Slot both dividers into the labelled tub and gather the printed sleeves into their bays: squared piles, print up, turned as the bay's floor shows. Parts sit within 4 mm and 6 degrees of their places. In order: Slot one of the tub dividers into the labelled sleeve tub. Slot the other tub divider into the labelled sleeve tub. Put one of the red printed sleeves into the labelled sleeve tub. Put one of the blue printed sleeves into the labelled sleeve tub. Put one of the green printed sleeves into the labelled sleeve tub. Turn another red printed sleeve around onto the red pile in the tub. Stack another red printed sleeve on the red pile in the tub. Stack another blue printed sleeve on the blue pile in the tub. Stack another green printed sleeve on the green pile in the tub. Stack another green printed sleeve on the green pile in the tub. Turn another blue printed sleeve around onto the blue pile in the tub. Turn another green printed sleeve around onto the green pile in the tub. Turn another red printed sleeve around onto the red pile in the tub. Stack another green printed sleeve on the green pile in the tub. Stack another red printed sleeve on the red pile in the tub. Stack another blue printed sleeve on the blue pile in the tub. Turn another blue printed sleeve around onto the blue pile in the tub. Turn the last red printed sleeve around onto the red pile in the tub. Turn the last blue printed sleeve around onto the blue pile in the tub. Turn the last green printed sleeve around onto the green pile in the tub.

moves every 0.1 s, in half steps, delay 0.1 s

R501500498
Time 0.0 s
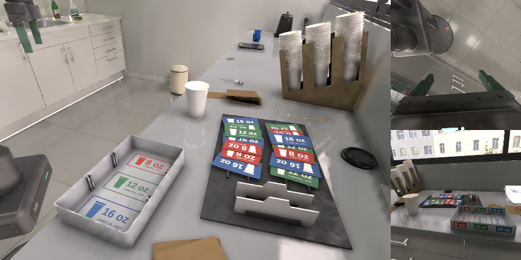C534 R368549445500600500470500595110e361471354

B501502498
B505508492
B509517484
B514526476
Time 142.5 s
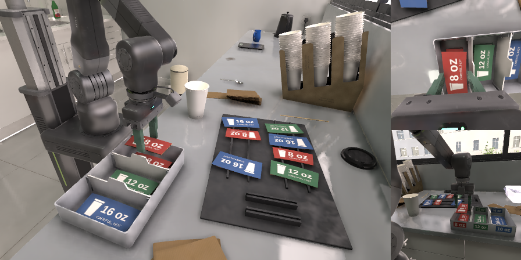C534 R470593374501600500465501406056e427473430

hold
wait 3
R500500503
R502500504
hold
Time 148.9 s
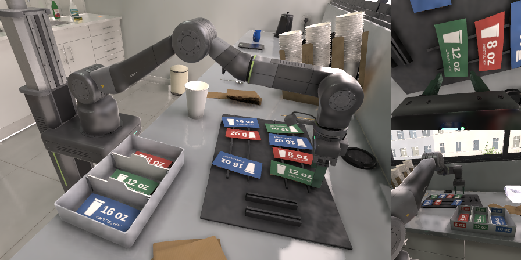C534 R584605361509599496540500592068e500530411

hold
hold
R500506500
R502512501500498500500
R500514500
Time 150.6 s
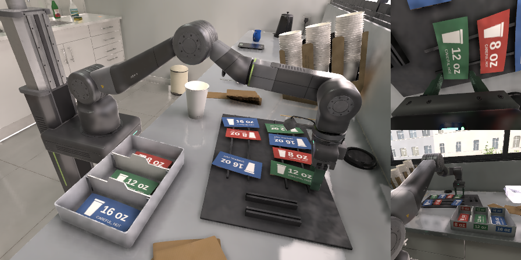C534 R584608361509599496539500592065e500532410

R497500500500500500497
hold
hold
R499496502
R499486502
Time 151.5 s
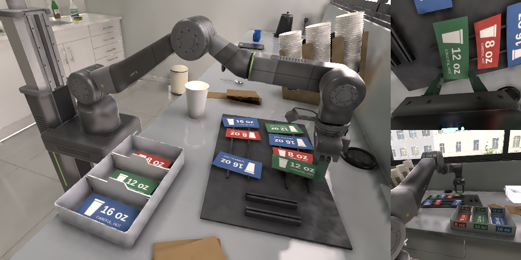C534 R584599361510599496539500592062e499529411

R438428494500498497500
R412452491498498496500
R399476491
R395492490498500499500
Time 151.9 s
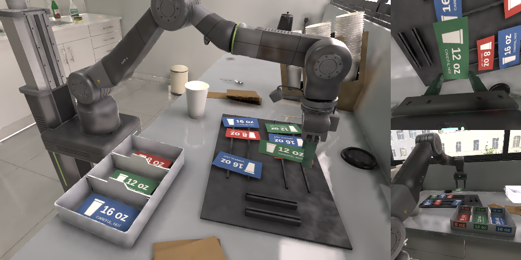C534 R569587359512599495538500592062e487512412

R395496490500498497500
R393496489498498496500
R393496489
R393496489498500499500
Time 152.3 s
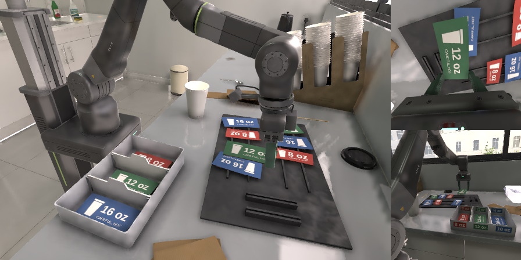C534 R546586357515599494537500593062e471495413

R393496489498500499500
R395496490498498499500
R395496490500498497500
R395496490
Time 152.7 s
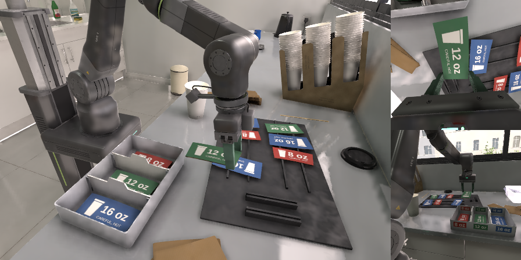C534 R523586354517598493536500593062e455485415

R395496490498500499500
R395496490
R395496490498498499500
R395496490498498496500
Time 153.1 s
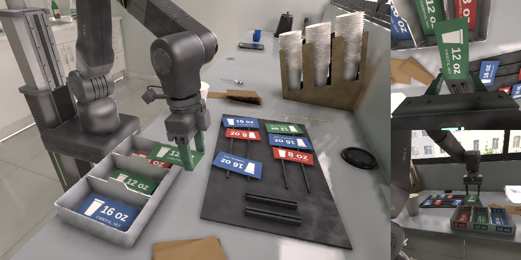C534 R500585351519598493536500593062e442479418

R398498490
R409504492498500499500
R428514494
R454528497
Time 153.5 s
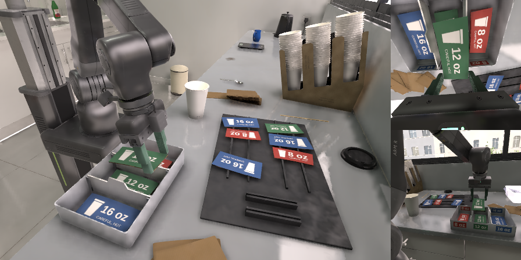C534 R479586349522597492535500594062e430475420

R478538498
R493540499
R497534500
R499520502
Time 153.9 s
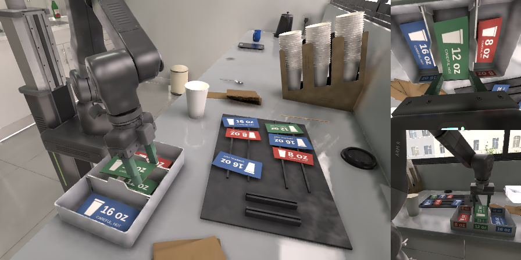C534 R474594348521597492535500594062e431476417

R500506503
hold
hold
hold
hold
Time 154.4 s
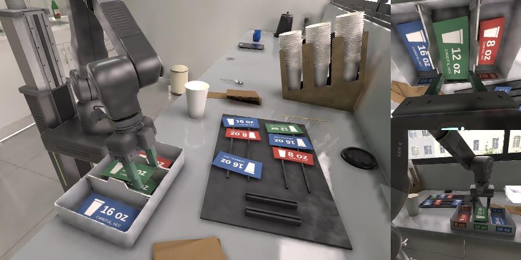C534 R474595348521597492535500594062e432477416

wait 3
R502508501
R503518503500500497500
R502528501
R499532502
R500528503
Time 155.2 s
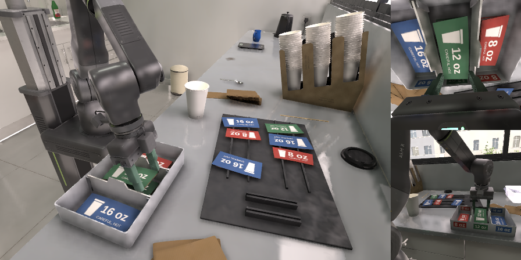C534 R475598348522597492535500594062e433478414

R500518503500500500504
R499508502
hold
hold
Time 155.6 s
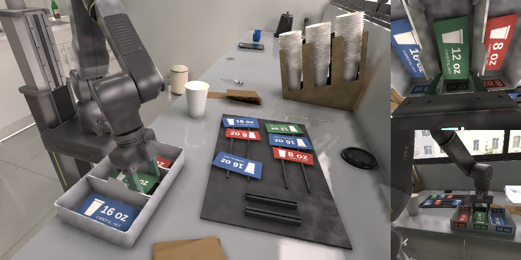C534 R475604348522597492535500594062e435479411

hold
hold
hold
R500480503
R500460503
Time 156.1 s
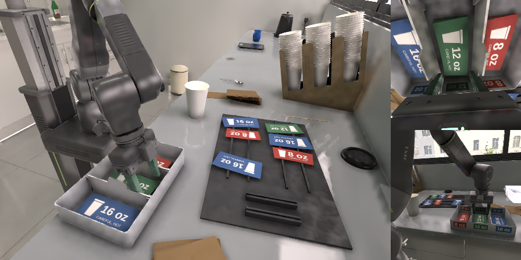C534 R475604348522597492535500594066e435479411

R497438503
R502426504499498502500
R527430511500498503500
R556446519502498504500
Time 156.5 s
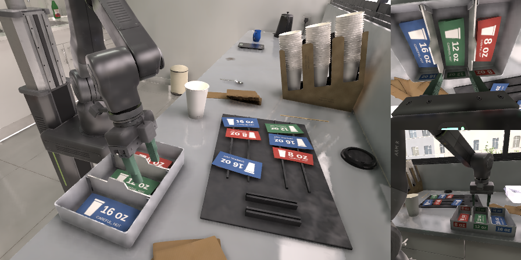C534 R475590349522597492535500594066e430476418

R581472527502498507500
R596496533502498507500
R601506534502498504500
R601506534502498504500
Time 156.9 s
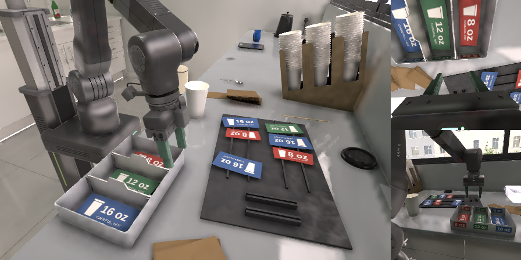C534 R494585355517598494533500594066e435476421

R598504535502498504500
R599506536502498504497
R599506536503496505500
R599506533503496505500
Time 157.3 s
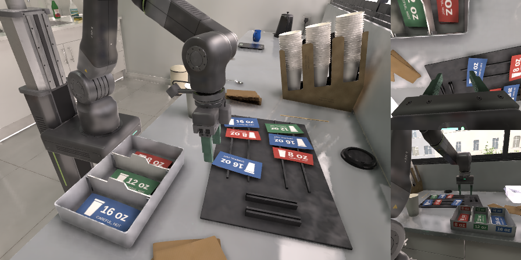C534 R516587362513599495532500595066e448481420

R599504533502498504500
R598504535502498504500
R598504535501498506500
R599504533501498506500
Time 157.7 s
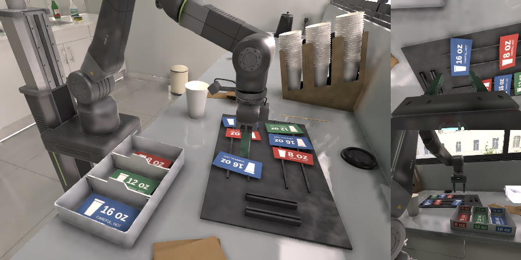C534 R538588370508600497530500595063e463488419

R599504533502498504500
R598506535502498504500
R598506535502498504500
R596508533502498504500
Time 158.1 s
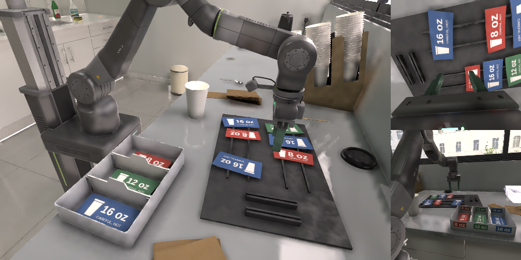C534 R561589377504600498529501596063e479500421

R592516530502498504500
R581528527502498504500
R558544521
R534554512
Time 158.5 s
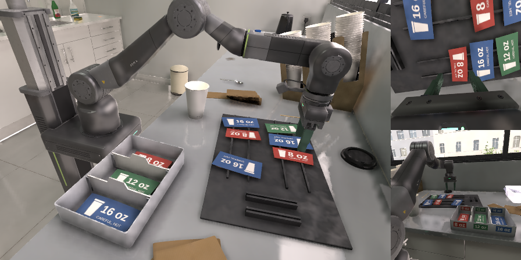C534 R580594384500600500527500596063e495518422

R513550506
R503540503
R499522502
hold
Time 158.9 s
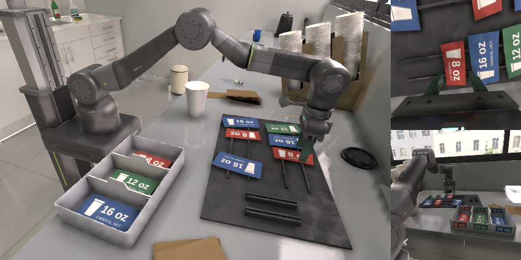C534 R583605385500600500527500596063e500525422

hold
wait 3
R497498497
hold
hold
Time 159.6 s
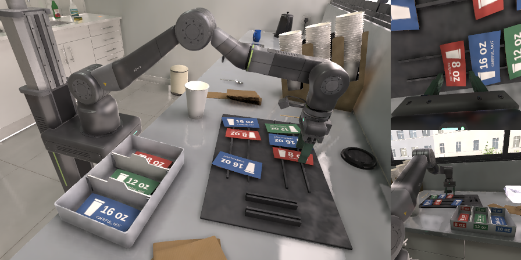C534 R583605385500600500527500596063e500525422

hold
R499504502500498500500
R499512502
R497514500
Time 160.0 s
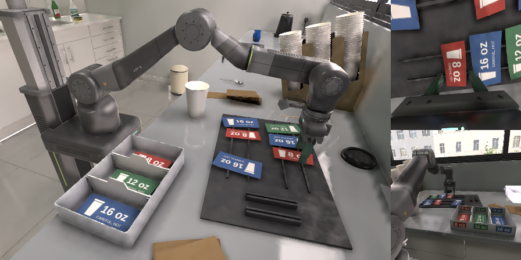C534 R583606384500600500526500596063e500526422

R497510500
hold
hold
R500500500500500500497
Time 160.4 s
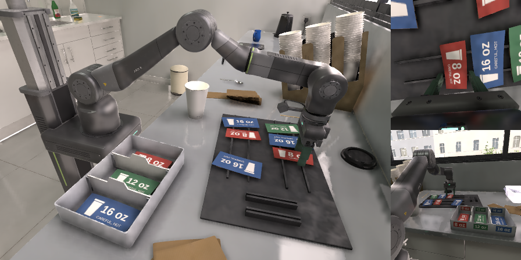C534 R583608384500600500526500596063e501526422

hold
hold
R497498500500500500497
hold
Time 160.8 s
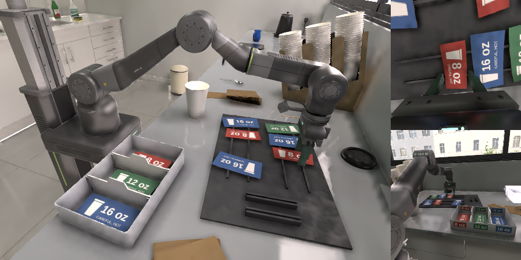C534 R583608384500600500526500597060e501527422

R497498500500500500497
hold
R499498502500500500497
hold
R497486500
R497468500
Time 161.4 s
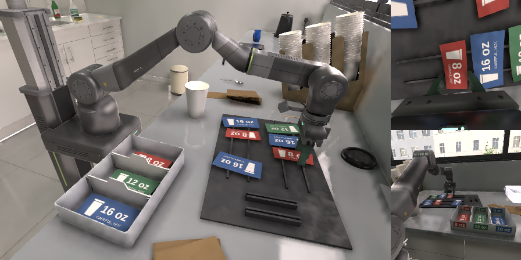C534 R583608384500600500526500597055e501527422

R491440498
R478424498500502500500
R447430496
R414452492500502500500
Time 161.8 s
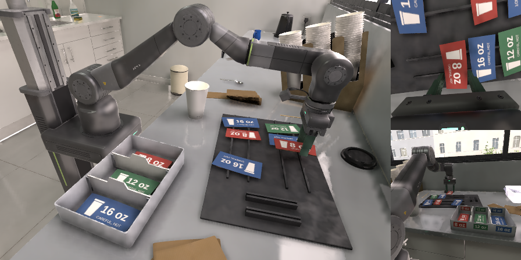C534 R581597384500600500527500596055e498521422

R396472489500504500500
R389488488
R389496491500502500500
R391496489500502500500
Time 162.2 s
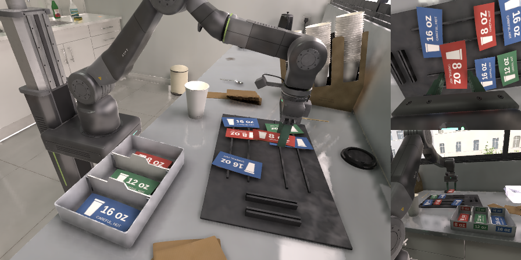C534 R560590382500600500529500596055e482502422

R389496488500502500500
R389496488500502500500
R389496491500504500500
R389496491
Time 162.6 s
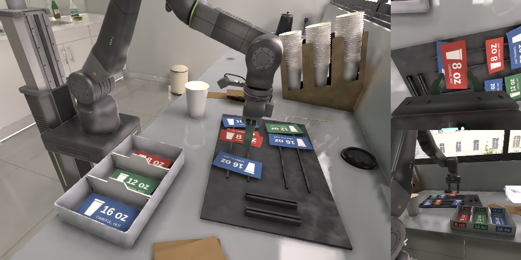C534 R536590379501600500530500595055e465489423

R391496489499502502500
R391496489
R391496489500502503500
R389496491502504501500
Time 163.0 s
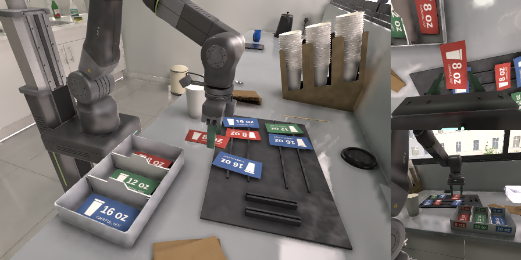C534 R512589377501600500532500595055e450480425

R391496489
R391496489499502502500
R399500491499502502500
R415506494
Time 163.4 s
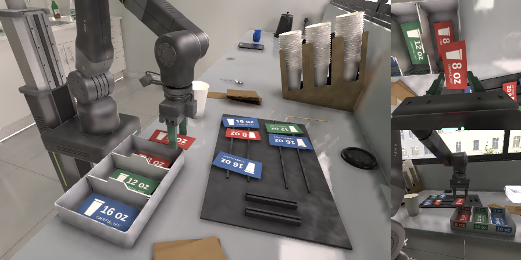C534 R488588374501600500534500594055e435475427

R445516495
R471524497
R490518500
hold
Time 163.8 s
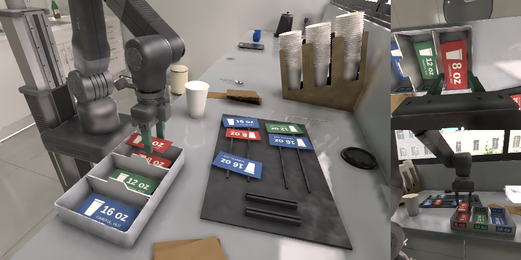C534 R475592373501600500534500594055e430474428

hold
hold
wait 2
R502500501
hold
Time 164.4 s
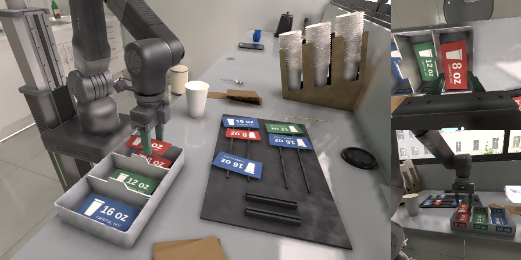C534 R475593373500600500534500594055e430474428

hold
hold
R499508502
R497516503498502499500
R497520503
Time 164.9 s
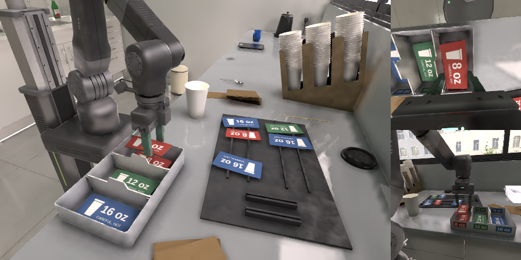C534 R475594373500600500535500594055e431474427

R499522502
R499528502
R499536502
R499538502
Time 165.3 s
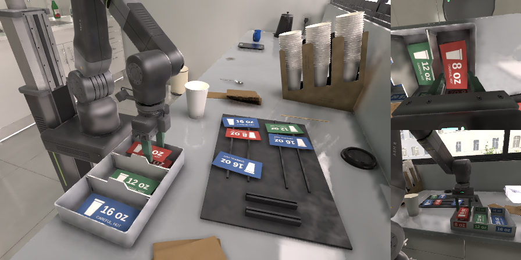C534 R475600373501600499535500594055e434475425

R499536502
R500528500
R500518500500500500503
R499508502
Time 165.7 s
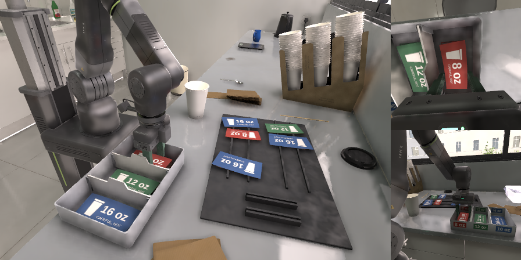C534 R475607373501600499535500594055e439477421

hold
hold
hold
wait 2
R499476502
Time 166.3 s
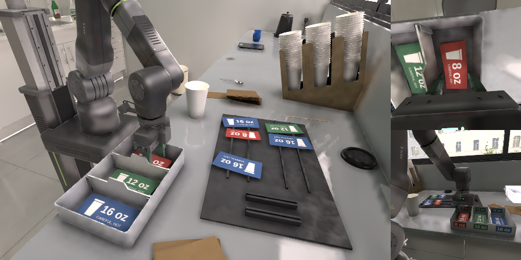C534 R475608373501600499535500594058e440478421

R499452502
R499430502
R503420505500500500503
R523426519500496500500
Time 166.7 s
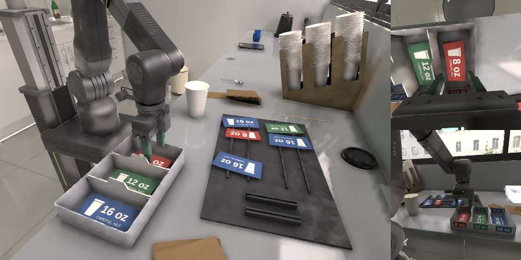C534 R475599373501600499535500594058e434475425

R547444535502492501500
R568472549502490501500
R580496557500490500500
R584506562500490500500
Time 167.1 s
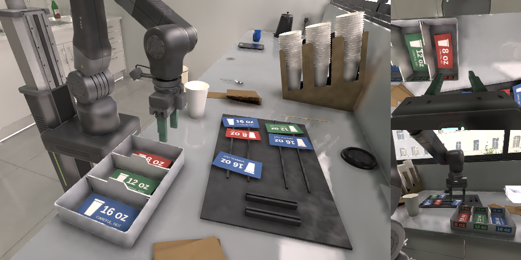C534 R487587381500600500530500596061e430473432

R584508562501490498504
R584508562501490498500
R585508560501490498500
R585506560501490498500
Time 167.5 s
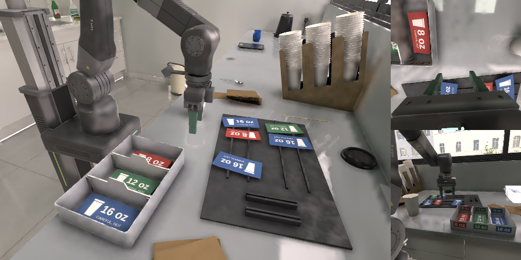C534 R505588395500600500522500598065e439475434

R585506560500490500503
R584506562500490500500
R584506562501490498500
R585506560501490498500
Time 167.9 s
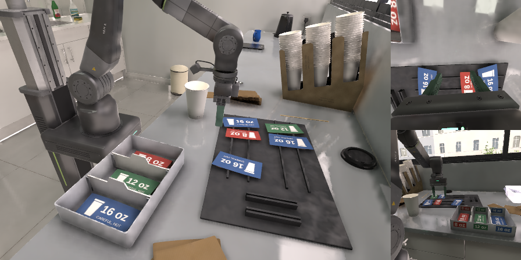C534 R524590408500600499515501599068e451479437

R583506559501490498504
R582506561501490498500
R582506561500490500500
R579512558500490500500
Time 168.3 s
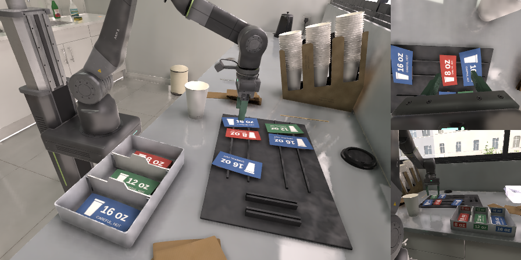C534 R543591422500600500507500600072e464485441

R574520554501490498500
R556536539
R532548523501496498500
R514548511
